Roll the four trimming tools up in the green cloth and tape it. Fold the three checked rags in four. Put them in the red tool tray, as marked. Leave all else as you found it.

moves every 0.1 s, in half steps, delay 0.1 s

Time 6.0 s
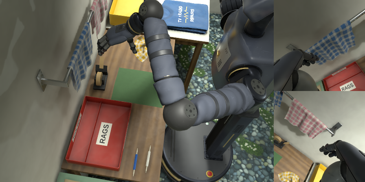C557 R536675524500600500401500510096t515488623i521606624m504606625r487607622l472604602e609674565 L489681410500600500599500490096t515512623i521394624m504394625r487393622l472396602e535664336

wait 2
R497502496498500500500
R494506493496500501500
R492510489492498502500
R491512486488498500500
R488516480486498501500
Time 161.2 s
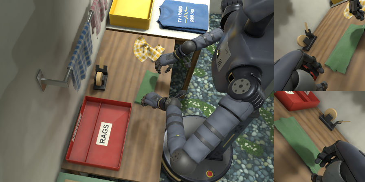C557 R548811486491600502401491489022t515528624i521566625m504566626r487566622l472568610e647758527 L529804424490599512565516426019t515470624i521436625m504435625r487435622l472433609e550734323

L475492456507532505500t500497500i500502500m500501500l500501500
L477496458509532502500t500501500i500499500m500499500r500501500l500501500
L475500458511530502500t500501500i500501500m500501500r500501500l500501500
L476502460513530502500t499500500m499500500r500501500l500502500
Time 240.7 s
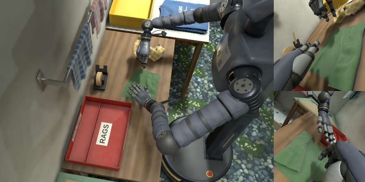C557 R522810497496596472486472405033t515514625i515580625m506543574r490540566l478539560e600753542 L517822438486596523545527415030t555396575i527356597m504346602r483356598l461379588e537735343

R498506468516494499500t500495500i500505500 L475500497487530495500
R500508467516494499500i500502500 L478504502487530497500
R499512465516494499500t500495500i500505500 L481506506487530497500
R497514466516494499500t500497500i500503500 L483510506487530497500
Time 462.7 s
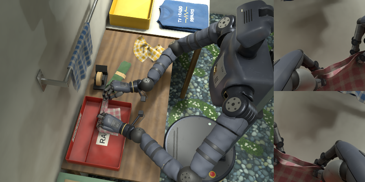C557 R468796428429565473431429511000t514538625i524551626m507552627r490543556l478542551e565783505 L464800402440565547569571490000t515462626i525450626m507447627r490457555l478458551e559764319

R484514503 L484512501
R490506502 L490508500
R496502501 L496502501
hold
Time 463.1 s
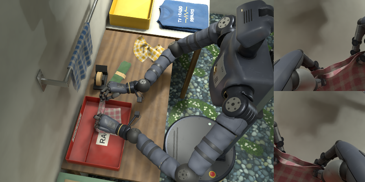C557 R465799428429565473430429511000t514538625i524551626m507552627r490543556l478542551e565783504 L461802402441565547570571490000t515462626i525450626m507447627r490457555l478458551e558766321

R500500500
L500500500
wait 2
R504502499500500498500 L504500499500500498500
R506504501499500496500 L506502501499500496500
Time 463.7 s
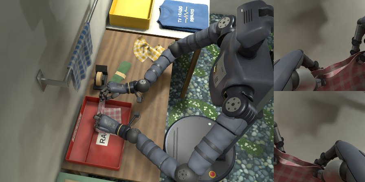C557 R465799428429565473430429511000t514538625i524551626m507552627r490543556l478542551e565783504 L461803402441565547570571490000t515462626i525450626m507447627r490457555l478458551e558766321

R508504500499500494500 L508504498499500494500
R508504498501500494500 L508504498499500494500
R510506498501500494500 L510504498499500494500
R510506498499500494500 L510504500499500494500
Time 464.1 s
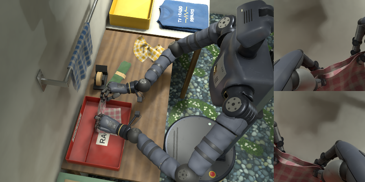C557 R466800428432568473428432511000t514538625i524551626m507552627r490543556l478542551e565783504 L462803402443567547572568489000t515462626i525450626m507447627r490457555l478458551e558764320

R510506500499500494500 L510504498499500494500
R508506500499500494500 L510504498499502494500
R508508498499500494500 L510506500498502492500
R508508498499500494500 L508506500498500492500
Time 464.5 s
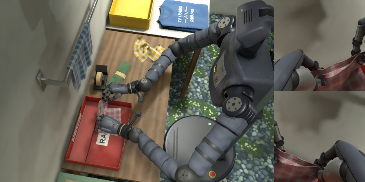C557 R468801428435571472425435512000t514538625i524551626m507552627r490543556l478542551e566784505 L464805402446570547575565488000t515462626i525450626m507447627r490457555l478458551e558762319

R510506498499500494500e497494505 L508506498499500494500
R508506500500500492500 L508504498499500494500
R508506500500500492500 L508504498499500494500
R508506500499500494500 L508506498499500494500
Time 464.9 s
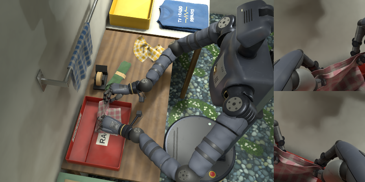C557 R470803428438574472422439512000t514538625i524551626m507552627r490543556l478542551e565783505 L466806402450573546578561488000t515462626i525450626m507447627r490457555l478458551e558760318

R508508498499500496500 L510508498499500494500
R506508499499500494500 L508506498499500494500
R508508498499498494500 L508506498499500494500
R508506500499498496500 L508506500499500494500
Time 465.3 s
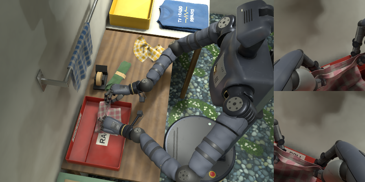C557 R472805427442576471419443513000t514538625i524551626m507552627r490543556l478542551e566783506 L468808401453576545581557487000t515462626i525450626m507447627r490457555l478458551e557758317

R508508500499500494500 L508506500499498494500
R506508499499500494500 L508506498
R506508499499500494500 L508506498499500496500
R508508498 L508506498499500494500
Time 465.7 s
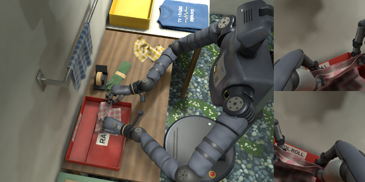C557 R474807427445578470417446513000t514538625i524551626m507552627r490543556l478542551e566783506 L470809401456578544583554488000t515462626i525450626m507447627r490457555l478458551e557757317

R508508500499500496500 L506506499499500494500
R506508501499500494500 L508508498499500494500
R506508501501498494500 L508508498
R506508499501498496500 L506506499499500496500
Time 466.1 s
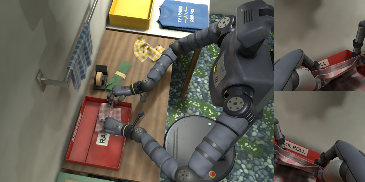C557 R475809427447580470415449513000t514538625i524551626m507552627r490543556l478542551e566784506 L472811401459580544585551487000t515462626i525450626m507447627r490457555l478458551e557756316

R506508499499500496500 L506508499499500494500
R508508498499500494500 L506508499499498494500
R508508498499500494500 L508508500499498494500
R506508501499500496500 L508506500499500496500
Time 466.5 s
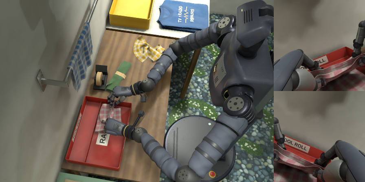C557 R477811427451581470413452512000t514538625i524551626m507552627r490543556l478542551e567784507 L473812400461582543587548487000t515462626i525450626m507447627r490457555l478458551e557755316

R506510499499500496500 L506506499499500496500
R506508499499498494500 L506508499499500494500
R506508499499498494500 L506508499499500494500
R506508501499500496500 L506508499499500496500
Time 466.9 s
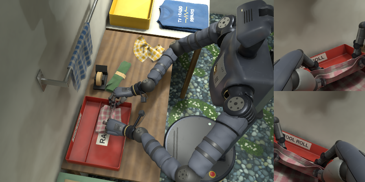C557 R478813427454583469411455512000t514538625i524551626m507552627r490543556l478542551e567784507 L475814400464583542589545487000t515462626i525450626m507447627r490457555l478458551e556755316

R506510501499500496500 L506508499501498496500
R506510499499500496500 L506508499501498496500
R506510499501498494500 L506508499499500494500e492490502
R506510499 L506508499e490488502
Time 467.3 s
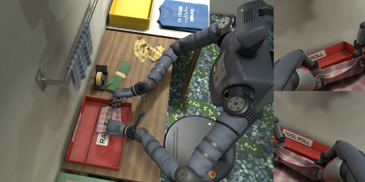C557 R479815427456584468410458512000t514538625i524551626m507552627r490543556l478542551e568784507 L476816400467584542590542488000t515462626i525450626m507447627r490457555l478458551e556755316

R504508501499500496500 L504506499499500496500e496494501
R506510501499500494500 L506508499499498496500
R506508499 L506508499499498494500
R506508499499498496500 L506508499
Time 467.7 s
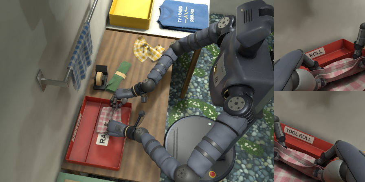C557 R481817426460586468408462512000t514538625i524551626m507552627r490543556l478542551e568784507 L477818400469586542591539488000t515462626i525450626m507447627r490457555l478458551e555753316

R506510499499498494500e495496505 L504508499499500496500
R506510501e495496505 L506510499499500494500
R504508501499500496500 L504506499
L502504500500500498500
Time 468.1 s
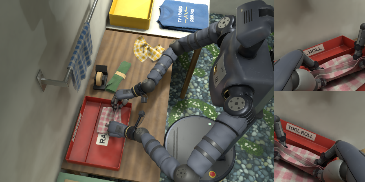C557 R482819426463587467407465511000t514538625i524551626m507552627r490543556l478542551e567784508 L478820400472587541593535488000t515462626i525450626m507447627r490457555l478458551e555753316

R500502500
hold
hold
hold
R502500502500500498500t502514495i498493497m499492496r500500501 L502498500500500498500t501485495i497506498m499508496r500500501l500500501
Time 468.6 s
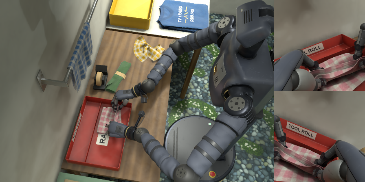C557 R482820426464587467407466511000t514538625i524551626m507552627r490543556l478542551e567784507 L478820399473587541593534488000t515462626i525450626m507447627r490457555l478458551e555753316

Rt501509497i499497499m499496497r500499504l501498502 Lt501490497i498502499m499504497r500502503l500500503
R500498500502500498500t501499499i500506500m500505499r500498508l500499504 L502500500499500496500t500501498i499494499m499496498r500502506l501502506
R498498500501500496500t501501499m500503498r500498505l500498505 Lt500499499i500495500m499498499r500502509l501502507
Rt501493499i499511499m500510499r500500502 L500498502501500496500t500506499i500491498m499491499l500501503
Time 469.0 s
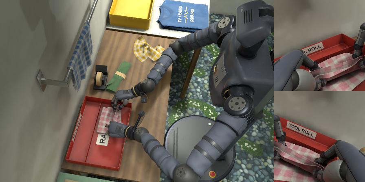C557 R483820426465588467406467511001t515538625i524553626m506554626r490541561l478540554e567784508 L479820399475588540594532488001t515462625i523447626m506445625r490460560l478460555e554752316

R500500502499500496500t500496500i500505500m500504500r500500502l500500502 Lt500504500i500493500m500496500l500500502
Rt500492500i500507500m500507500l501500502 L500498502500500498500t500508500i500491500m500492500l500500501
R500498500500500498500t500496500 L502500500499500496500t500504500i500496500m500496500
R500498500500500498500t500494500i500506500m500506500r500500502l500500502 Lt500506500i500495500m500494500
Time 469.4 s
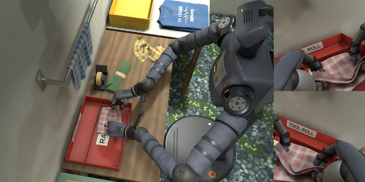C557 R483820426468589466405470511017t515531624i524563625m506563625r490541564l479539558e566783508 L479820400477588541595530488018t515469624i523437625m506437625r490460566l478460558e553750317

R500498500499500496500i500503500l500500502 L502500500500500498500l501501501
Rt500495500i500505500m500505500 L502498500499500496500t500505500i500495500m500495500
R500500500500500498500i500503500m500503500r500499501
R500500500500500498500
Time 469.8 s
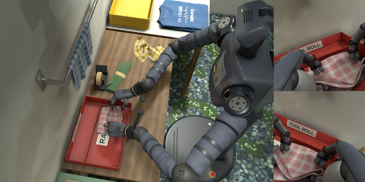C557 R483819426469589466405472511026t515526624i524568626m506568625r490541566l479539560e566782508 L479820399479589540595528488027t515474624i523433625m506432625r490460566l479461559e553749317

hold
hold
hold
R504498499t500499500 L504498499500500498500
R508494500500500498500t500498500i500502500m500502500 L508496498t501502500i500498500m500499500
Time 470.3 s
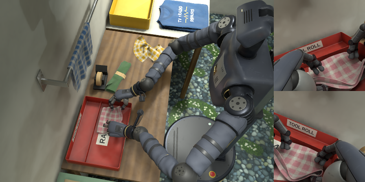C557 R483819426470589466405472512029t515525624i524569626m506569625r490540566l479539560e565782508 L480820399479589540595527488029t514475624i524431625m506431625r490460566l479461559e553749317

R515490501499500496500 L516490497499500496500
R518484500501500494500t500498500i500502500m500502500 L522484496501500494500t500502500i500498500m500498500
R521478502501500494500 L523476491
R523474501499500496500t500498500i500502500m500502500 L522474489499500496500t500502500i500498500m500498500
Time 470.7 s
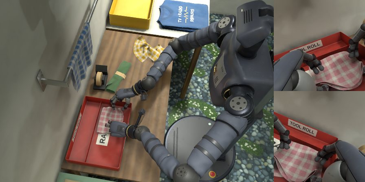C557 R486817426473590466404476512033t515523624i524571626m506571625r490540566l479539560e566782509 L483817399482590540596524488033t515477624i524429625m506429625r490460566l479461559e553747315

R523470501500500500500 L520470490500500498500
R521470504500500502500t500498500i500502500m500502500 L518466490500500502500t500502500m500498500e514476481
R518468507501500504500 L516464490501500504500e516478480
R516466507501500504500t500498500i500501500m500502500 L514464489499500506500t500502500i500498500m500498500e517482482
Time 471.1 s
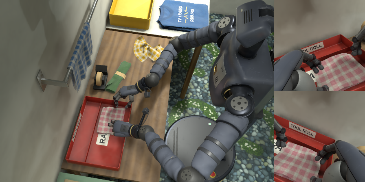C557 R491810427472590466404475512037t515521624i524573626m506573625r490540566l479539560e566781512 L488810396482590540596525489037t515479624i524427625m506427625r490460566l479461559e557741310

R514464507499500506500i500501500m500501500 L510464490499500506500
R512466508500500508500t500498500i500502500m500502500e499492516 L510464490502500508500t500502500
R510466510502498510500m500501500 L510466490502498508500m500499500
R510464510502498510500t500498500i500502500m500502500 L510466490502498510500t500502500i500498500m500498500
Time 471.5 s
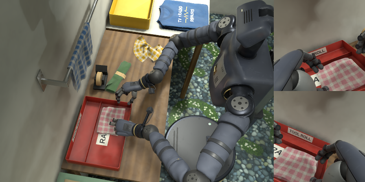C557 R493803429468589466405470512040t515519624i524575626m506575625r490540566l479539560e567780514 L490803394477589541595530489040t515481624i524426625m506426625r490460566l479461559e560739307

R512466510502498508500m500501500 L509464492502500510500
R510466510500500508500t500498500i500501500m500502500 L508464490500500508500t500502500
R509464513500500510500i500501500m500501500 L506464491500500508500m500499500
R507464515502498510500t501498500i500501500m500501500 L506464491502500510500t500502500i500499500m500499500
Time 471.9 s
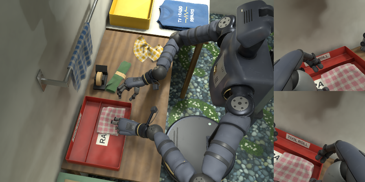C557 R495795431462586467408463510044t514517624i524576626m506577625r490540566l479539560e567779518 L491794392470586541593536490044t515483624i524424625m506424625r490460566l479461559e566736303

R507466513502498508500i500501500 L504468491502498508500
R504470511501500506500 L503472493501498506500
R502480508501500504500e496490511 L501480496501500506500
R501488506501500504500e498490509 L500488498
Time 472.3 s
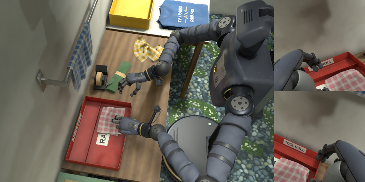C557 R496788434458585467409459509046t515516624i524577626m506577625r490540566l479539560e567777521 L492788390465584541591542491046t515484624i524423625m506423625r490460566l479461559e569735301

R500494502 L500494498
hold
hold
hold
R500498502498500502500 L500498500499500504500
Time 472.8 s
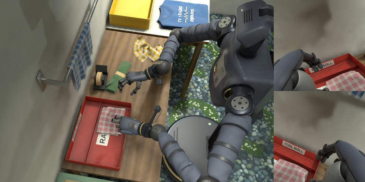C557 R496788434457584468410458509046t515516624i524577626m506577625r490540566l479539560e567776522 L492788390465584542590542491046t515484624i524423625m506423625r490460566l479461559e569735301

R501494504500500508500 L500496500500500508500
R501490506501500514500 L500492500501500514500
R502486508502500520500 L498486500502500522500
R502482510504500528500 L498482498504498528500
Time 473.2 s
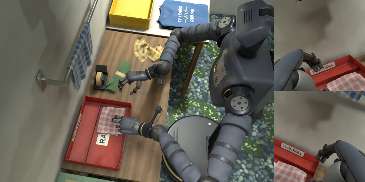C557 R496786435452582467412453509046t515516624i524577626m506577625r490540566l479539560e568777523 L491787390460582542588547491046t515484624i524423625m506423625r490460566l479461559e570736300

R502480510505500532500 L495480497504498530500
R502478510503500532500 L496480499503500532500e506512499
R502478510503500532500e517508511 L498480498503500532500
R502478510505502532500e517508511 L498478500503500534500
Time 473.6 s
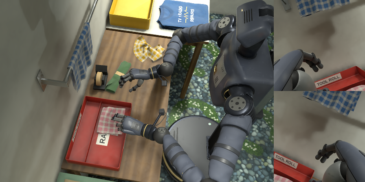C557 R496781437434569470426433508046t515516624i524577626m506577625r490540566l479539560e574780525 L490782389442569543574567492046t515484624i524423625m506423625r490460566l479461559e572740300

R502478510505502532500e518508509 L498478498503500532500
R504478509503500532500e520508508 L498478498503500532500
R504480509503500532500e518508509 L498478500503500534500
R502480510503500532500 L498476502503500534500
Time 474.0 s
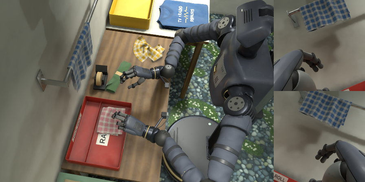C557 R496776439421554472442419506046t515516624i524577626m506577625r490540566l479539560e576781527 L489777389429555544558581494046t515484624i524423625m506423625r490460566l479461559e573742300

R502478508503500532500 L498476500503498532500
R502476508503500532500 L500476500503498532500
R502476508505500532500 L500478500505500532500
R502476508503502534500 L500476500505500532500
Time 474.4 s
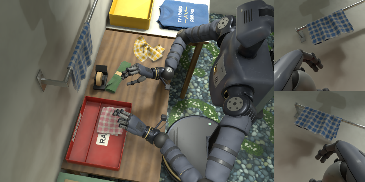C557 R496770441410533473465406504046t515516624i524577626m506577625r490540566l479539560e580783528 L488770389416532544534594496046t515484624i524423625m506423625r490460566l479461559e571747303

R502478508503502534500 L500476500503500532500
R503478505503500532500e492494502 L500474500503500534500
R504476507503500532500 L500474500503500534500
R501476506503500532500 L500474502505500532500
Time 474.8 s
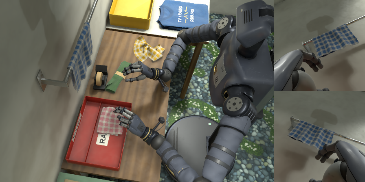C557 R496765442404513474486401502046t515516624i524577626m506577625r490540566l479539560e580782528 L488765389412513545514599498046t515484624i524423625m506423625r490460566l479461559e570750304

R501476506503502532500 L500474502505500532500
R503474505503502532500 L503474504505500532500e479510517
R503474505505500532500 L500472502503498532500
R503474505505500532500 L500470502503498532500
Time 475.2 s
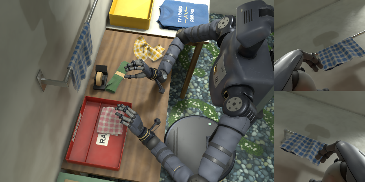C557 R497758444404488475512401500046t515516624i524577626m506577625r490540566l479539560e576781527 L488758390412488545487599501046t515484624i524423625m506423625r490460566l479461559e565753309

R503474505503500534500 L500470502505500532500
R505476505503500534500 L500470502505500532500
R503476505503500532500 L500470502503500532500
R503474505503500532500 L500468502503500532500
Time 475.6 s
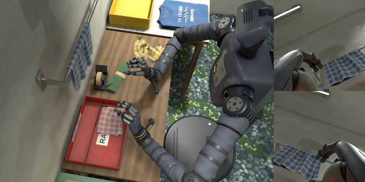C557 R498752445410466474536407497046t515516624i524577626m506577625r490540566l479539560e572778526 L489750390417466544464593504046t515484624i524423625m506423625r490460566l479461559e561756313

R503472505503502532500 L501466504505500532500
R503472504503502532500 L501466504505498532500
R503472504502500530500 L501468504505498532500
R503474504504500528500 L500470502504500530500
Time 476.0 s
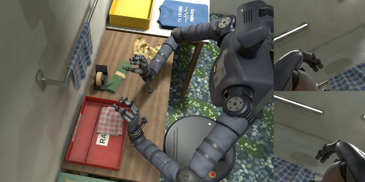C557 R499747446418448474555416495046t515516624i524577626m506577625r490540566l479539560e569776524 L489744390425449543446584506046t515484624i524423625m506423625r490460566l479461559e557757316

R503478504503502526500 L500472502503500526500
R502484502502500518500 L502480502502500518500
R502488502500500510500 L502488502500500510500
hold
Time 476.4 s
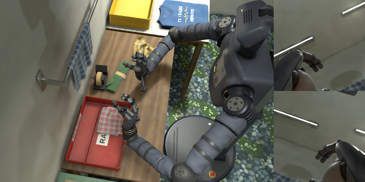C557 R500741446429435473569428493046t515516624i524577626m506577625r490540566l479539560e565773522 L490737391437434541431572507046t515484624i524423625m506423625r490460566l479461559e553757320

R502498500500500502500 L500498500500500502500
R500500500
hold
B501500500
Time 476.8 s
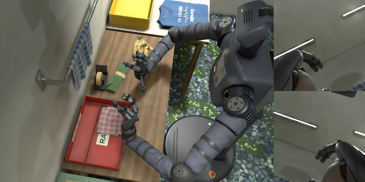C557 R500741446430434473570429493046t515516624i524577626m506577625r490540566l479539560e564773522 L490737391438433541429570507046t515484624i524423625m506423625r490460566l479461559e553757320

B509500500
B524500500
L494502501 B540500500
B550500500
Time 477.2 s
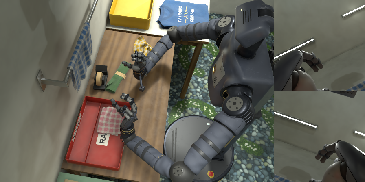C557 R497740446431433473571430493046t515516624i524577626m506577625r490540566l479539560e560773523 L487736391438433541429570507046t515484624i524423625m506423625r490460566l479461559e549757321

B551500500
B544500500
B531500500
B515500500
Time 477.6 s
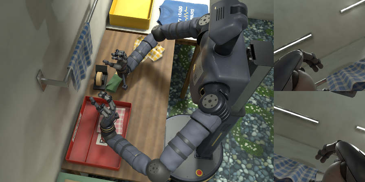C557 R474741449430434473570429493046t515516624i524577626m506577625r490540566l479539560e540773525 L464738394437434541430571507046t515484624i524423625m506423625r490460566l479461559e528757323

hold
hold
hold
hold
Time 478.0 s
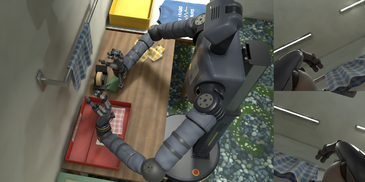C557 R472740449430434473570429493046t515516624i524577626m506577625r490540566l479539560e536773525 L462737394438433541429570507046t515484624i524423625m506423625r490460566l479461559e525757323

hold
hold
hold
R496498501 L498498500
